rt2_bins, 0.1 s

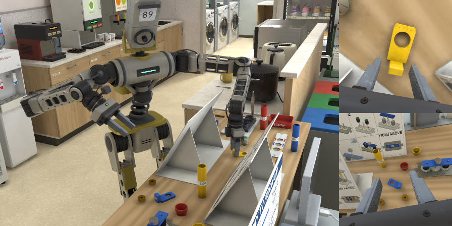R 476 -290 290, 62 50 -60, 63 -77 0, 51. L 439 239 28, 0 0 -100, 90 -43 0, 51. Base. Camera 1538 -762 804, -79 48 -37, 53 85 -4

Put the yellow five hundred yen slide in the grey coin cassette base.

0 128 128 128 128 128 128 138 127 127 127 128 128 128 137 128 128 128
